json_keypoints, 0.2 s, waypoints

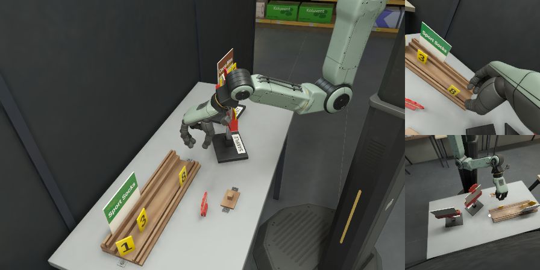R 309 410 189, 4 0 -100, 85 52 4, 26, tips 19 33 149, 31 79 150, 8 78 150, -14 48 80. Base. Camera -335 878 843, 63 -48 -62, -64 -77 -6
{"arm": {"points": [303.3, 409.7, 309.0, 289.0, 398.2, 188.2, 328.2, 422.1, 190.0], "thumb": [19.2, 33.5, 148.9], "index": [31.2, 78.7, 149.7], "middle": [8.0, 78.4, 150.2], "ring": [-13.8, 48.1, 79.9]}, "base": [0.0, 0.0, 0.000]}

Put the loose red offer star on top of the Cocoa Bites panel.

{"arm": {"points": [266.8, 437.7, 284.9, 252.2, 426.6, 164.0, 291.0, 452.1, 165.9], "thumb": [19.0, 33.4, 148.6], "index": [32.0, 78.1, 150.4], "middle": [8.0, 78.5, 150.1], "ring": [-13.8, 48.1, 80.0]}, "base": [-0.1, 0.0, 0.001]}
